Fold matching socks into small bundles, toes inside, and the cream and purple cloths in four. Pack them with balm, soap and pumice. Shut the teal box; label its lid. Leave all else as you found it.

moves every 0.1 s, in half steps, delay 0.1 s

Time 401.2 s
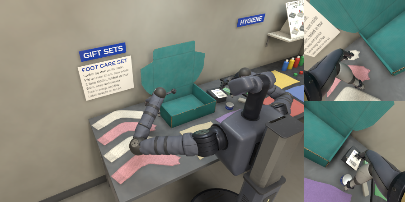C535 R624711571500600500459500591096t515488623i521606624m504606625r487607622l472604602e702701529 L496712527500600500541500409096t515512623i521394624m504394625r487393622l472396602e473702441

hold
B497500500
B489500500
B478500500
B467500500
B457500500
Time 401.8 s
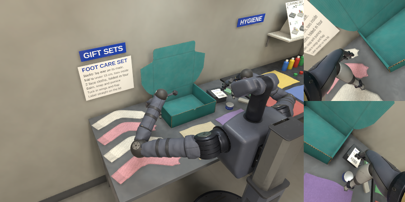C535 R626712565500600500459500591096t515488623i521606624m504606625r487607622l472604602e704701524 L498713521500600500541500409096t515512623i521394624m504394625r487393622l472396602e475702437

B449500500
B444500500
B439500500
B436500500
B435500501
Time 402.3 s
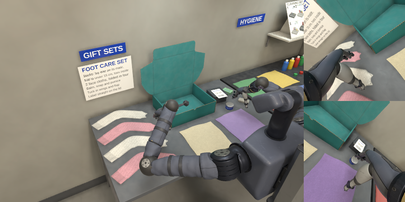C535 R639711537500600500459500591096t515488623i521606624m504606625r487607622l472604602e716701498 L511713493500600500541500409096t515512623i521394624m504394625r487393622l472396602e487702410

B437500501
B440500500
B445500500
B452500500
B461500500
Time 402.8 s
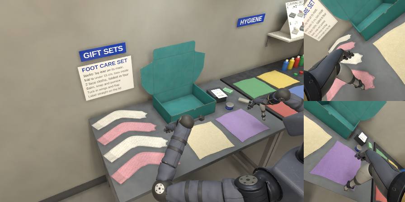C535 R652711506500600500459500591096t515488623i521606624m504606625r487607622l472604602e730701467 L525712462500600500541500409096t515512623i521394624m504394625r487393622l472396602e500702379

B471500500
B481500500
hold
B499500503
B501500510
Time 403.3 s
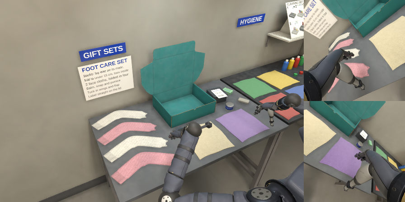C535 R657711496500600500459500591096t515488623i521606624m504606625r487607622l472604602e736701454 L529712451500600500541500409096t515512623i521394624m504394625r487393622l472396602e506702366

B500500518
B500500525
R499498497 L500498496 B500500532
R497500501 L498500499 B500500539
B500500545
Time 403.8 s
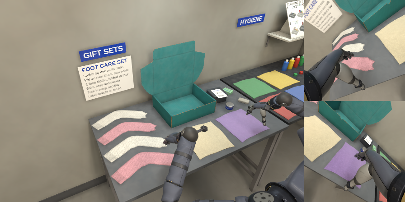C535 R644711497500600500451500587096t515488623i521606624m504606625r487607622l472604602e728701461 L521712441500600500549500413096t515512623i521394624m504394625r487393622l472396602e506702356

B500500551
R499498497 L499500497 B500500556
B500500562
B500500566
B500500570
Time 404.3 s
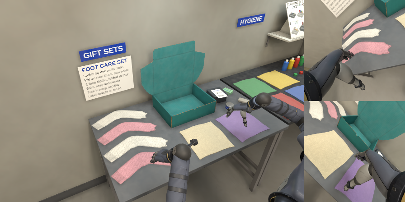C535 R613711494500600500433500575096t515488623i521606624m504606625r487607622l472604602e703701477 L504712413500600500567500425096t515512623i521394624m504394625r487393622l472396602e508702328

B500500574
R498500499 L501498498 B500500577
B500500579
L499500497 B500500580
B500500582
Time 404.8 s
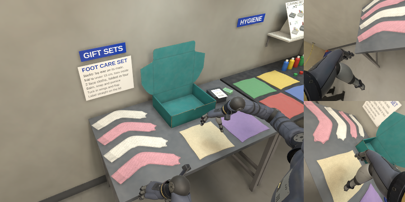C535 R572711479500600500415500552096t515488623i521606624m504606625r487607622l472604602e665702489 L493712370500600500585500448096t515512623i521394624m504394625r487393622l472396602e521702291

B500500582
B500500581
B500500580
B500500579
B500500576
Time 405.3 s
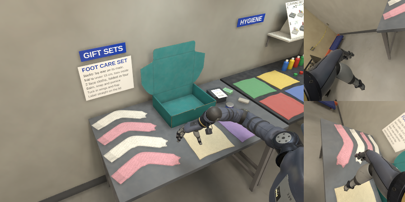C535 R537711452500600500403500523096t515488623i521606624m504606625r487607622l472604602e622702490 L495712323500600500597500477096t515512623i521394624m504394625r487393622l472396602e546702256

B500500573
B500500569
B500500565
L501498503 B500500560
B500500554
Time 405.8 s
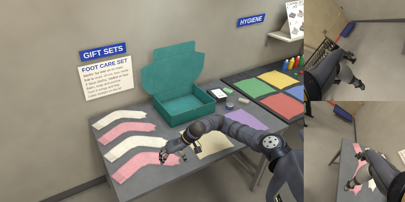C535 R514711420500600500400500496096t515488623i521606624m504606625r487607622l472604602e585702479 L508712285500600500600500504096t515512623i521394624m504394625r487393622l472396602e577702234

R501500503 B500500548
L499500502 B500500542
B500500536
R502500501 B500500529
B500500522
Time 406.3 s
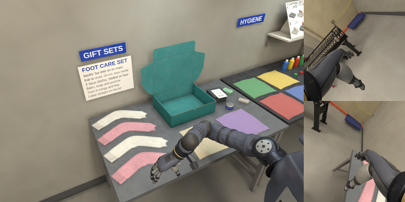C535 R505711398500600500402500479096t515488623i521606624m504606625r487607622l472604602e563701467 L521712264500600500598500521096t515512623i521394624m504394625r487393622l472396602e599702224

R501498503 B500500515
L498500504 B500500507
R501500503
hold
R500500500
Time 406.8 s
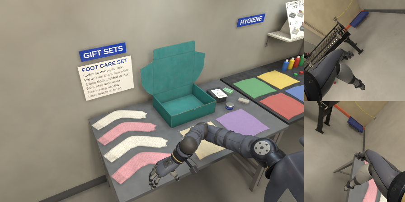C535 R504711393500600500403500476096t515488623i521606624m504606625r487607622l472604602e558701463 L525712260500600500597500524096t515512623i521394624m504394625r487393622l472396602e605702222

hold
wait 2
B504500500
B515500500
B529500500
B541500500
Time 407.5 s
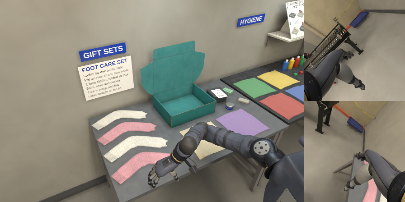C535 R502711393499600500403499476096t515488623i521606624m504606625r487607622l472604602e556701463 L523712260500600500597500524096t515512623i521394624m504394625r487393622l472396602e602702222

B551500500
B557500500
B558500500
B556500500
B550500500
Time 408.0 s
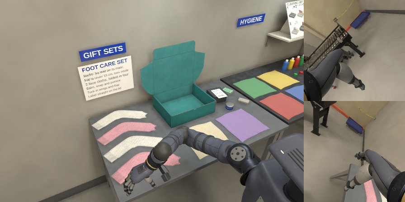C535 R474711386500600500403500476096t515488623i521606624m504606625r487607622l472604602e529701456 L495713253500600500597500524096t515512623i521394624m504394625r487393622l472396602e575702215

B540500500
B528500500
B514500499
B504500497
B502500492
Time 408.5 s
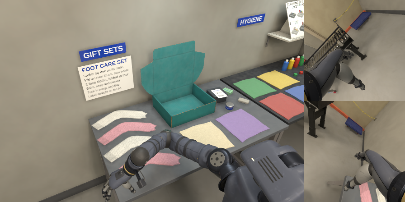C535 R454712381501600500403501476096t515488623i521606624m504606625r487607622l472604602e510701451 L475713248501600500597499524096t515512623i521394624m504394625r487393622l472396602e556702210

B504500484
B507500475
R496502503 L495502502 B510500468
B513500461
B515499455
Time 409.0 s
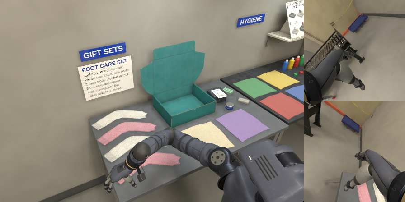C535 R455711389500600500402500482096t515488623i521606624m504606625r487607622l472604602e515701457 L468713254500600500598500518096t515512623i521394624m504394625r487393622l472396602e544702213

L499500502 B516499448
R499502502 B518499443
B520499438
B522499433
B523498429
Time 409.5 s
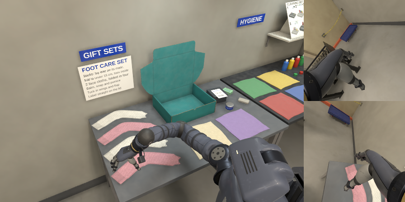C535 R459711417500600500400500504096t515488623i521606624m504606625r487607622l472604602e531701469 L442712283500600500600500496096t515512623i521394624m504394625r487393622l472396602e509702225

R502500501 L499500502 B524498425
B525498424
B526498422
B526498420
B526498419
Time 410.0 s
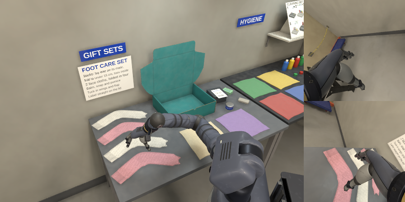C535 R474711451500600500405500532096t515488623i521606624m504606625r487607622l472604602e558701480 L418712328500600500595500468096t515512623i521394624m504394625r487393622l472396602e465702253

B526498420
B526498421
B525498422
B525498424
B524498427
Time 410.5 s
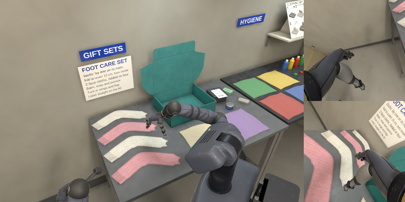C535 R499711481500600500420500560096t515488623i521606624m504606625r487607622l472604602e588701483 L408713381500600500580500440096t515512623i521394624m504394625r487393622l472396602e429702296

B522498431
B521498435
B520498441
R500500500 B518498446
B515499452
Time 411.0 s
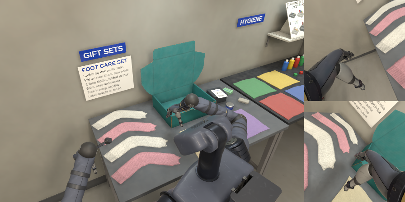C535 R527711500500600500439500579096t515488623i521606624m504606625r487607622l472604602e613701478 L413712427500600500561500421096t515512623i521394624m504394625r487393622l472396602e411702339

B513499459
R499498497 L500498496 B512499464
B510499470
B507499479
L499500497 B504499487
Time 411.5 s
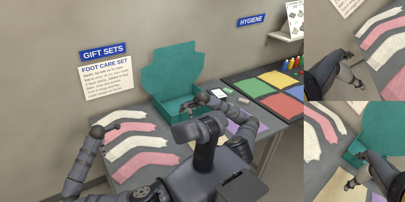C535 R545711507500600500452500588096t515488623i521606624m504606625r487607622l472604602e627701472 L421712453500600500548500413096t515512623i521394624m504394625r487393622l472396602e405702366

R497498496 B502499493
B507499497
B521499499
R499502506 B536499502
B543500506
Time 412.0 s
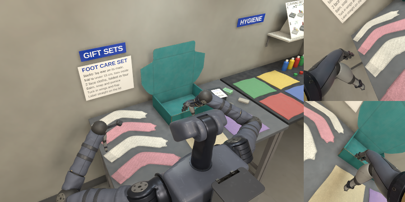C535 R547710510500600501455499589096t515488623i521606624m504606625r487607622l472604602e628701474 L422712460500600501545501411096t515512623i521394624m504394625r487393622l472396602e403702375

B542500507
B532500505
B516500504
hold
hold
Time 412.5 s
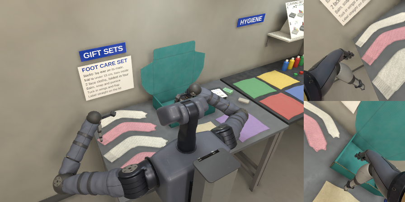C535 R537712529500600499454501589096t515488623i521606624m504606625r487607622l472604602e618701491 L412713478500600499546499411096t515512623i521394624m504394625r487393622l472396602e395702390

hold
hold
hold
hold
hold
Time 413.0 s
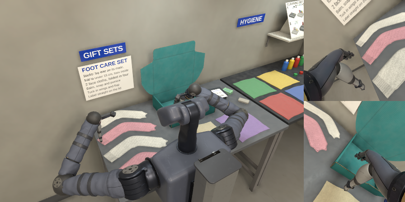C535 R537711528500600500454500589096t515488623i521606624m504606625r487607622l472604602e618701491 L412713477500600500546500411096t515512623i521394624m504394625r487393622l472396602e395702390

hold
hold
R490500497t500502501i500498501m500498500r500498500l500498501 L499500506t500498501i500502501m500502500r500503500l500502501
R478500494t500510501i500490501m500489500r500489500l500492504 L500500513t500490501i500510501m500511500r500511500l500508504
R468500493t500511501i500489501m500488500r500488500l500492504 L498500521500502500500t500489501i500511501m500512500r500512500l500508504
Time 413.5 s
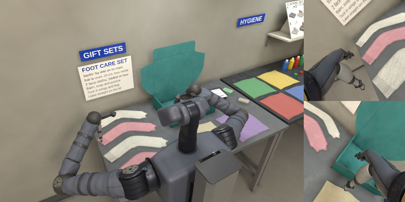C535 R537711528500600500454500589096t515488623i521605624m504606625r487606622l472604603e618702492 L413712477500600500546500411096t515512623i521395624m504394625r487394622l472396603e395702390

R459500493t500513500i500488500m500488500r500489500 L496502527t500487500i500512500m500512500r500512500
R450500493t500512500i500489500m500488500r500488500l501495503 L497502534500502500500t500488500i500511500m500512500r500512500l501505503
R441500493500498500500t500513500i500488500m500488500r500488500l501488503 L499502539t500487500i500512500m500512500r500512500l501512503
R434500494t500513500i500488500m500488500r500488500l501491503 L497504543500502500500t500487500i500512500m500512500r500512500l500509503
R430500497t500506500i500495500m500495500r500495500l500488501 L495506547500504500500t500494500i500505500m500505500r500505500l500512501
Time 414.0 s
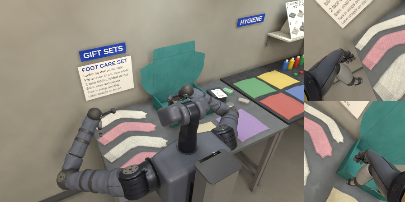C535 R524711526500600500453500588064t515507624i521586626m504586625r488587622l473592608e605704498 L412713486500600500545500411064t515493624i521414626m504414625r488414622l473408608e397703398

R428500501500498500500t500503500i500495500m500495500r500495500e439492524 L496506549502504501500t500497500i500505500m500505500r500505500
R429500503t500503500m500496500r500496500e443484521 L496506549502504501500t500497500m500504500r500503500
R434500508t500509499i500494499m500497499 L494508548t500491499i500506499m500503499
R437500510t500502500i500499500m500498500 L494508548502502501500t500498500i500501500m500502500
R440502513502498501500t501510499i500494500m500496500 L492508549t500490499i500506500m500503500
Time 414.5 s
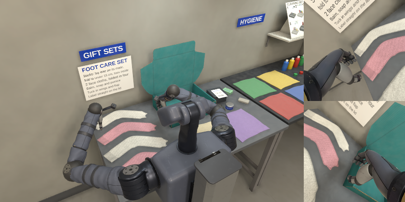C535 R505711526500600499452501588045t515517624i521577625m504577625r488578622l473579609e587702504 L411715499500600500542499409045t515483624i521423625m504423625r488422622l473421609e401702408

R443502517t500497500i500501500m500500501 L492508549500502500500t500503500i500499500m500500501
R446502520m500501500 L493510550
R446504525 L493512550m500499500
R445510531 L492514549i500498500
R442516536i500501500 L489514550
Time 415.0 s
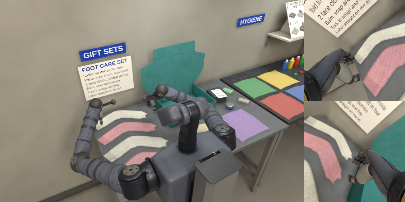C535 R489712532500600500452500588044t515518624i521576625m504577625r488577622l473580609e573700506 L408718513500600499540499409044t515482624i521424625m504423626r488422622l473420609e406701418

R442518541e448500497 L490516548
R445522544e447502494 L491518547
R448526548 L491520547
R451528550 L491520545
R458530549 L493522541
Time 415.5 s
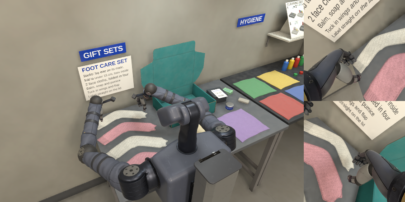C535 R473718543501600500452501587045t515517624i521577625m504577625r488577622l473580609e558699505 L405723527500600499540499409045t515483624i521423625m504424625r488422622l473420609e413699428

R466532546 L493524537
R473536542 L493530532
R478540540 L495532529
R482542536e480494495 L496534527
R485542531e486486497 L496534522
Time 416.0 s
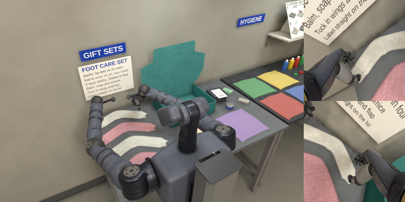C535 R463728556501600500452501587045t515517624i521577625m504577625r488577622l473580609e547698503 L403730537501600499540499409045t515483624i521423625m504424625r488422622l473420609e421697436

R490540524e486492497 L497530516
R493534519e485500495 L497524512
R493526514 L498520508
R496518509 L499514506
R498510504 L498508504
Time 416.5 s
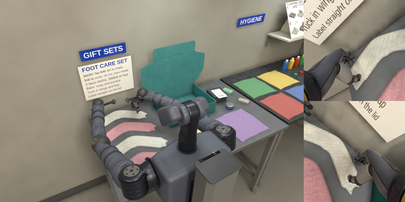C535 R460738562500600500452500587045t515517624i521577625m504577625r488577622l473580609e543696501 L403738541500600500540500409045t515483624i521423625m504424625r488422622l473420609e427696441

hold
hold
L501500498
hold
hold
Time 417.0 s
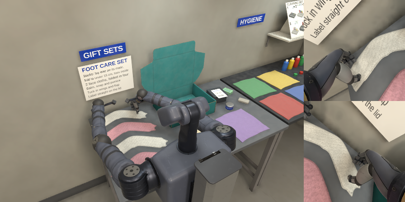C535 R460739563500600500452500588045t515517624i521577625m504577625r488577622l473580609e542696501 L402739542500600500541500409045t515483624i521423625m504424625r488422622l473420609e427696441

R500506500 L500506500
R500512500 L500512500
R500516500 L502516501
R500518500 L502516501
R500518500 L500514500
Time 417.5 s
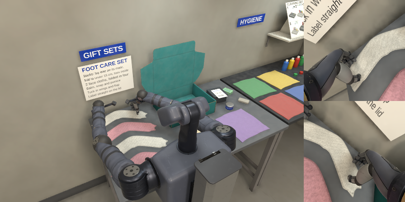C535 R460741563500600500452500588045t515517624i521577625m504577625r488577622l473580609e542697501 L402742542500600500541500409045t515483624i521423625m504424625r488422622l473420609e428697441

R500514500 L500512500502500501500
R500508500 L500508500
hold
hold
hold
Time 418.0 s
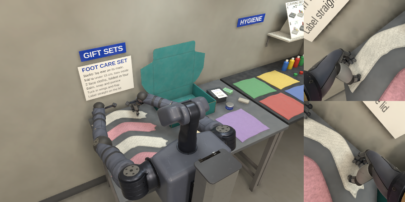C535 R460745563500600500452500588045t515517624i521577625m504577625r488577622l473580609e542699500 L402744542500600500541500409045t515483624i521423625m504424625r488422622l473420609e428699441

L501500498
R500502500 L501502498
R500504500 L500504500
R501506498 L500504500
R501506498 L500502500
R500506500 L500502500
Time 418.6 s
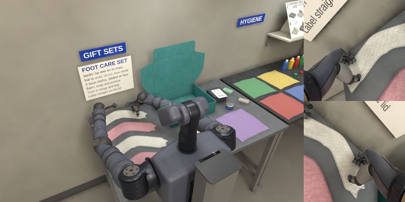C535 R460746563500600500452500588045t515517624i521577625m504577625r488577622l473580609e542699500 L402745542500600500541500409045t515483624i521423625m504424625r488422622l473420609e428699441

L500502500
R500504500 L500504500
hold
Rt500500501
Ri500500501 Lm500499500
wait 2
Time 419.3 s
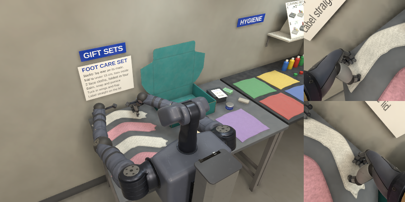C535 R460746563500600500452500588045t515517625i521577626m504577625r488577622l473580609e541699500 L402746542500600500541501409045t515483624i521423625m504424625r488422622l473420609e428699441

hold
R500506500 L500504500
L500506500
R500508500
Rt500499500 L499506502
Ri500501499 L499508502t500501501
hold
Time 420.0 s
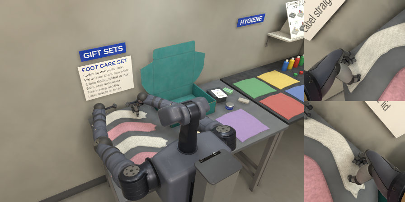C535 R460746563500600500452500588045t515517625i521577626m504577625r488577622l473580609e541699500 L402746542500600501541501409045t515483624i521423625m504424625r488422622l473420609e428699441

Lt500500501i500500501m500499501
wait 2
Rt501505499i500499500m500499500r500495500l500495500 Lt500494499i500503499m500502499r500507500l500507500
R500508500t501517497i500493499m500496499 L498510499t501485497i500508498m500504499
Rt502527493i500487498m500493498 Lt502480496i500510498m500506499
R501508503t502526493i500486498m500492499r500497500l500497500 Lt501486497i500507499r500503500l500503500
